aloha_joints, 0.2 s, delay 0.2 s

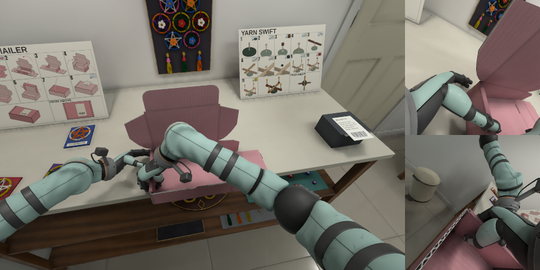R joints 65 6 -46 73 93 -87 -14, 455 145 808, -1 0 -100, -17 99 1, 6, tips 13 31 104, 18 49 104, 4 49 104. L joints 32 58 -37 102 84 -28 84, 537 163 828, 7 -95 -31, -90 -19 38, 81, tips 22 14 102, 18 -89 104, 4 -90 105. Torso joints 196. Base. Head 0 35. Camera 176 2 1317, 70 0 -72, 0 -100 0
[0.550, 1.010, -0.638, 1.788, 1.461, -0.483, 1.463, 1.00, 0.022, 0.014, 0.102, 0.018, -0.089, 0.104, 0.004, -0.090, 0.105, 1.142, 0.099, -0.803, 1.266, 1.623, -1.516, -0.241, 0.07, 0.013, 0.031, 0.104, 0.018, 0.049, 0.104, 0.004, 0.049, 0.104, 0.196, 0.000, 0.000, 0.000, -0.002, 0.616]

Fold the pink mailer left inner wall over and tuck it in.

[0.547, 1.001, -0.640, 1.781, 1.444, -0.478, 1.455, 0.92, 0.001, 0.000, 0.103, 0.018, -0.090, 0.104, 0.004, -0.090, 0.105, 1.145, 0.099, -0.802, 1.262, 1.625, -1.518, -0.242, 0.00, 0.014, 0.038, 0.102, 0.018, 0.045, 0.103, 0.004, 0.044, 0.102, 0.196, 0.000, 0.000, 0.000, -0.002, 0.616]
